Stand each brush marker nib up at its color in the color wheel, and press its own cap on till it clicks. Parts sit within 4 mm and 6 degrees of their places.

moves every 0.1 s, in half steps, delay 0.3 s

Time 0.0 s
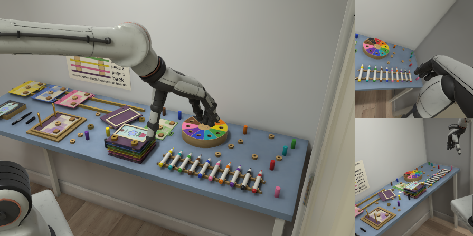C531 R500626447500600500584500554136t521485675i530648677m506649678r482650673l460647646e381551382

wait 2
Ri501500500m501500500r500485502l500497502
Ri503500500m502500500r501441491l502469509
Rm503500500r502416458l509424494
Ri503501500r503428424l511413455
Rr501466433l506444432
Rr501493464l502483451
Rr501500491l501500480
Rt505501501i497499500m498499500r501497498l503498497
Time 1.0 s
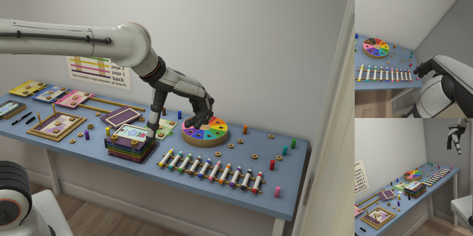C531 R500626447500600500584500554136t521485675i533649677m508649678r484563632l468571640e381551382

Rt506508501i497503498m497484501r500500492l501500493
Rt504523504i498487503m497484501r500500492l501500493
Rt500536505i502484504m496487502r500500492l500500493
Rt499535503i502484504m498484500r500498494l500500494
Rt501534500i501484502m500484499l500500495
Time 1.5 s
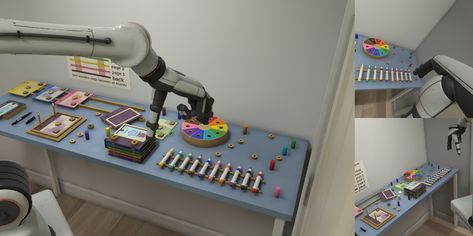C531 R500626447500600500584500554136t525487676i531645678m507646678r486555594l471553588e381551382

Rt502526498i499484502m502484499
Rt502518498i499484501m502485498
Rt502511498i499484500m501485497
Ri499494500m501485496
Ri500502500m501485496
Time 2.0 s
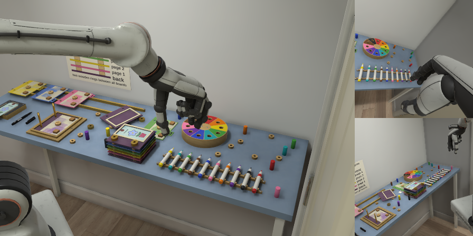C531 R500626447500600500584500554061t527536679i532618683m505618678r486554584l469553578e381551382

Rm501486495
Ri500504500m500486494
Rm500486494
Ri500502500m500487493 B503497502
Rm500487493 B511490506
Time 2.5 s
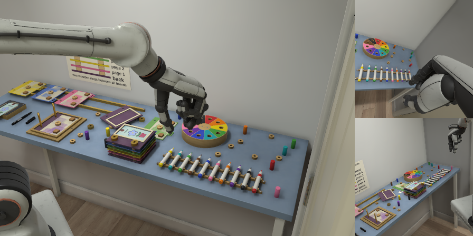C531 R500626447500600500584500554031t529547678i531604684m507595673r486554583l469553578e381551382

R502500498m500488492 B523481512
Rm500488492 B534473518
Rm500489491 B541467522
Rm501489491 B546463525
Rm500490491 B547463526
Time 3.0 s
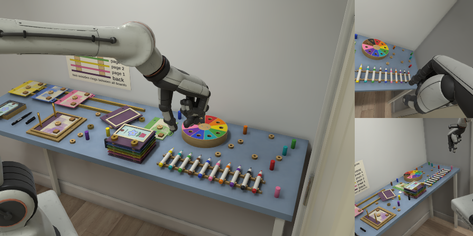C531 R504626449500600500583500556020t529547678i531604684m507574662r486554583l469553578e387551381

Rm499491490 B545464525
Rm500491490 B540468522
Rm500492490 B532474518
Rm501492489 B522482512
Rm501493489 B511491506
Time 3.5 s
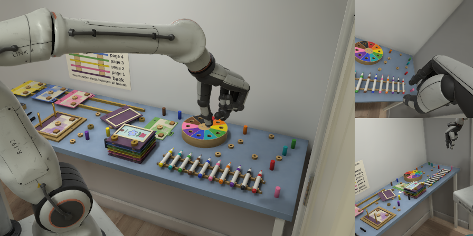C531 R529626456500600500578500563012t529547677i531604684m507557647r486554583l469553578e418551378

Rm501493489
R496498500m500494489
Rm500495489
Rm500497491
Rm500499493
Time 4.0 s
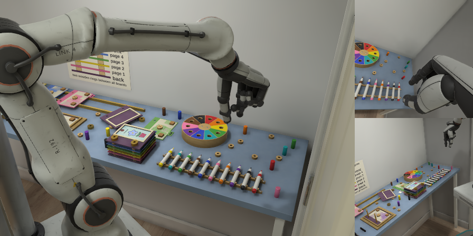C531 R539626460499600500575501566006t529547677i531604684m508544630r486554583l469553578e431551378

Rm500500494
Rm500501495
Rm500501496
Rm500502496
Rm500502496
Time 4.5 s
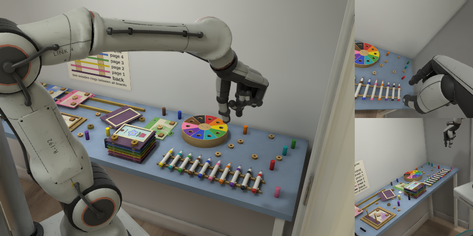C531 R539626461500600500575500566003t529547678i531604684m508540616r486554583l469553578e431551378

R500496504498504500500m500502496
R502492510496508500500m500502496
R504496522494516500500m500502496
R506502534490526498500m500502496
R506506542488532498500m500502496
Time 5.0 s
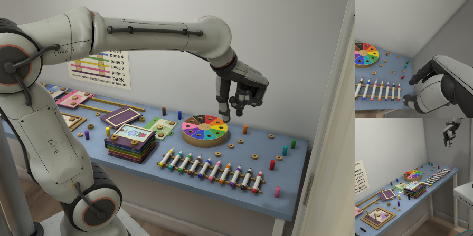C531 R539626461500600499576501564005t529547678i531604684m508543608r486554583l469553578e432551378

R506506542486532496500m500502496
R508508538486534496500m500503497
R508508536486534496500m500503497
R506510534486534498500m500503497
R506510532486534498500m500503496
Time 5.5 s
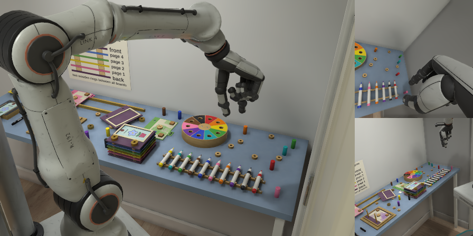C531 R540627470500599489591505542007t529547678i531604684m508546602r486554583l469553578e442549381

R506510532486534498500
R506512532486534498500m500503497
R506512532484534498500m500503497
R508512532484532498500m500503497
R508512534486534498500m500503497
